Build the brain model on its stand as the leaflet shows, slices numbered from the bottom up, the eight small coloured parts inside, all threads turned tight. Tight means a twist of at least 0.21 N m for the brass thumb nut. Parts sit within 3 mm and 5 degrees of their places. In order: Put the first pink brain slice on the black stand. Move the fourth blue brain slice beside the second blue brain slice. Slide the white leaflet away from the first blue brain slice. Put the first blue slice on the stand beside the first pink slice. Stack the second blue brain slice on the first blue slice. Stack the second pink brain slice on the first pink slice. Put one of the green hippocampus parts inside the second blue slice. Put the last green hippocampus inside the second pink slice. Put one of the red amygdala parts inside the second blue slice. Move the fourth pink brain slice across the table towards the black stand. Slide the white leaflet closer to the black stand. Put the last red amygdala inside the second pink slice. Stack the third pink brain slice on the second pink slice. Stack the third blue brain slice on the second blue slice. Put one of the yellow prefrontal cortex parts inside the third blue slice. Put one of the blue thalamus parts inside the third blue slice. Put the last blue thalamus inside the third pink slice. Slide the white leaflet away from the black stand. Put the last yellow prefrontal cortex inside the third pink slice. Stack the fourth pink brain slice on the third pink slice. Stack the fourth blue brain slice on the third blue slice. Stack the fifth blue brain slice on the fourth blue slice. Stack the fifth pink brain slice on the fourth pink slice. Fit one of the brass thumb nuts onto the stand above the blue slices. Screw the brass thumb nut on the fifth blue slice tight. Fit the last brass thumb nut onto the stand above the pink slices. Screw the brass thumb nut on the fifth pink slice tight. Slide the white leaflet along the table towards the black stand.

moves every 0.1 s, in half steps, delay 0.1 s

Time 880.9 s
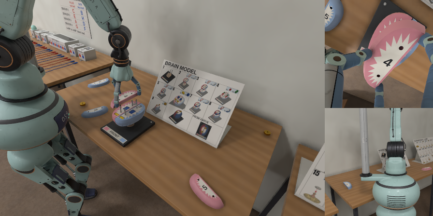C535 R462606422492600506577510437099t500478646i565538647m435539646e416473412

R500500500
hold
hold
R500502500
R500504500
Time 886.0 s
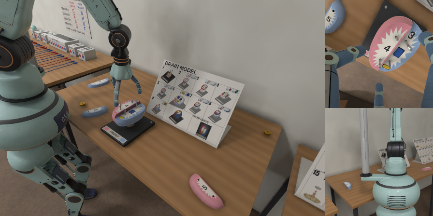C535 R462605423492599507577511437110t500467646i568539646m433539647e416473412

R488492511500494500500
R474484523501486499500
R461488540501470496500
R452498556501454496500
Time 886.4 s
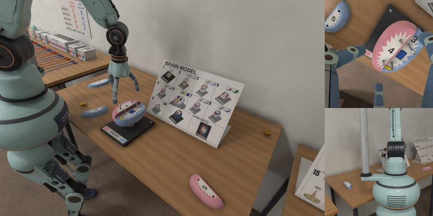C535 R458603426492599506581510443110t500466646i568539646m432539647e413471413

R449508569500442494500
R450512576500434494500
R455514578501432496500
R458516577501432496500
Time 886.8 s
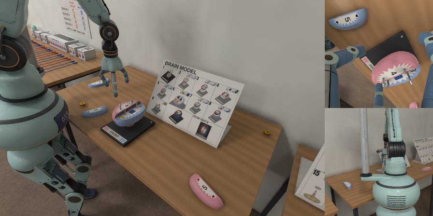C535 R447605441495600503599506484110t500466646i568539646m432539647e407470419

R462518579501432496500
R465520581501430496500
R465520581500432497500
R466520583500430497500
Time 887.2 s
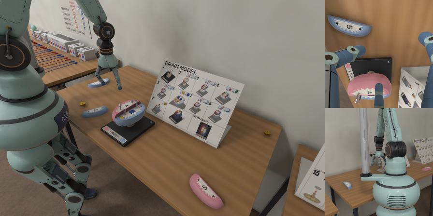C535 R438610460497600500591502541110t500466646i568539646m432539647e407472430

R468520581500430497500
R469520580500432497500
R469520580499432499500
R468522581499432499500
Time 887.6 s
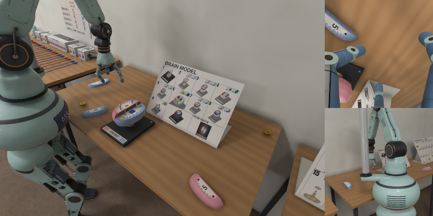C535 R432613475500600498563502577110t500466646i568539646m432539647e407475439

R468524581497430500500
R466524580496430499500
R463524580496432499500
R462524579497432500500
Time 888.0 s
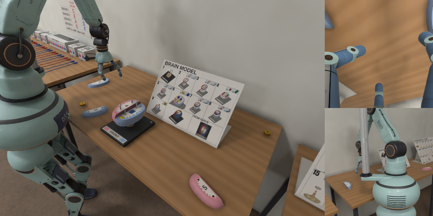C535 R425619492502600495515505599110t500466646i568539646m432539647e405481452

R462526579497432500500
R459528576494434500500
R455530575494436500500
R453532571496438502500
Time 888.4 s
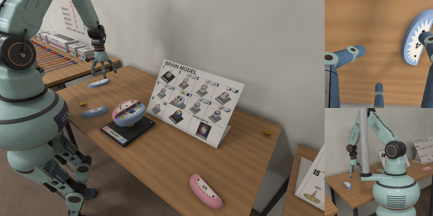C535 R415625511505600492460509591110t500466646i568539646m432539647e400491469

R452532562496448502500
R457532548496460502500
R467532534499474501500
R476528521501486501500
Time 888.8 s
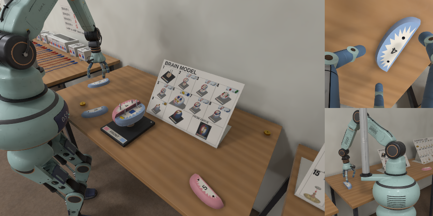C535 R406631521507599491435511575110t500466646i568539646m432539647e395497476

R488516511
R497506503
hold
R500500500500500500500
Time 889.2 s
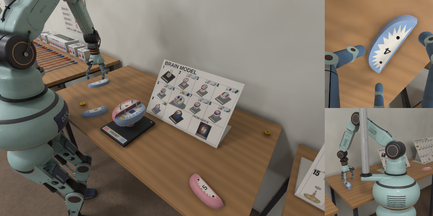C535 R404635523507599492432511572110t500466646i568539646m432539647e394500480

hold
R499502499
R494514497500498500500
R490528499500496500500
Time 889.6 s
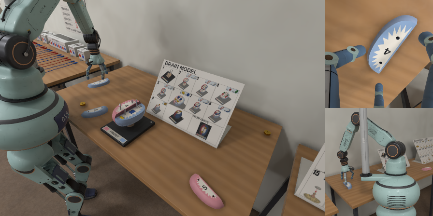C535 R404635523507599492431511572110t500466646i568539646m432539647e394500480

R489536501500496500500
R492540500
R497534500
R499526499
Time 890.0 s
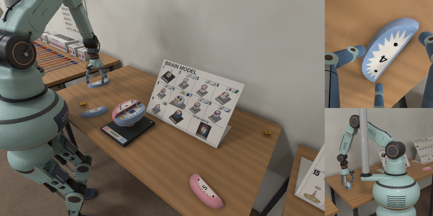C535 R402644523507599492430511570110t500466646i568539646m432539647e393507484

R500514500
hold
R500500500
hold
Rt500510500i497498500m503498500
Rt500513500
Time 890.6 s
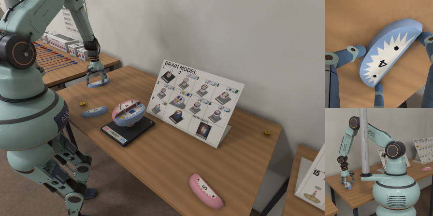C535 R402645523507599492430511571110t500466646i568539646m432539647e394508485

hold
Rt500515497
Rt500518495i499498501m501497500
Rt500521492i498496501m502495500
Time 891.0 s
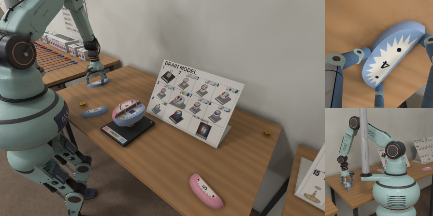C535 R402645523507599492430511571101t500476647i565539646m435539646e394508485

Rt500521490i498492502m502491501
Rt500517491i497487503m503486502
Rt500514492i496483503m505483503
Rt500511493i494482503m507481504
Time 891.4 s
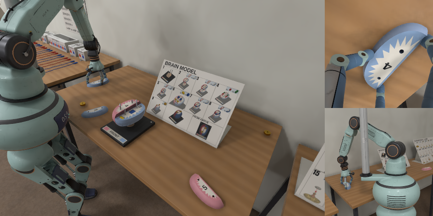C535 R402645523507599492430511570099t500481647i565542646m435542645e394508485

hold
hold
hold
hold
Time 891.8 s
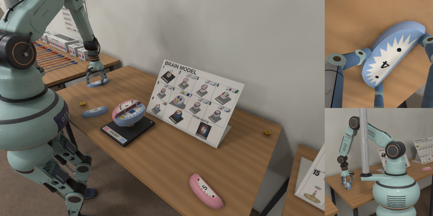C535 R402645523507599492430511570099t500477647i565538647m435537647e394508485

R501498499
R501480499
R501456499
R508430485
R520416469500498500500
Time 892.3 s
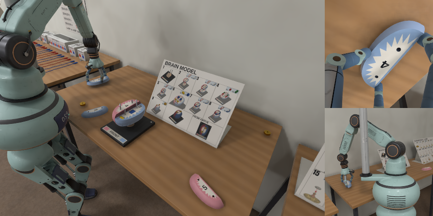C535 R403637522507599492430511570099t500476647i565537647m435537647e393501480

R538418443
R552434421
R559446410500498500500
R561454405
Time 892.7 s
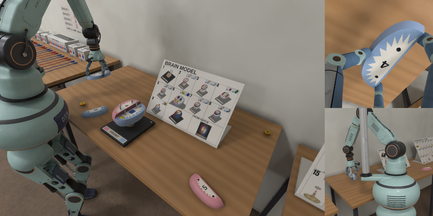C535 R413622507507600493429510570099t500476647i565537647m435537647e398486465

R564462402497498500500
R565468400497496500500
R564470402
R565472400499498499500
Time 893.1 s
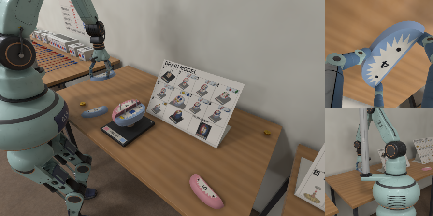C535 R425615488506600493427510568099t500476647i565537647m435537647e402479453

R565474400499498499500
R564476399
R565476397497498500500
R567478399500496500500
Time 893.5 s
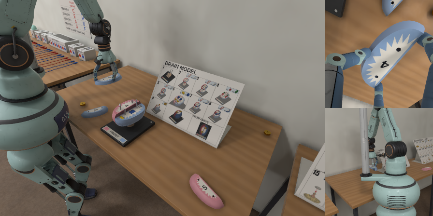C535 R439609466506600493426509567099t500476647i565537647m435537647e405473437

R567480399
R567480399499498499500
R568480397
R568482397497496500500
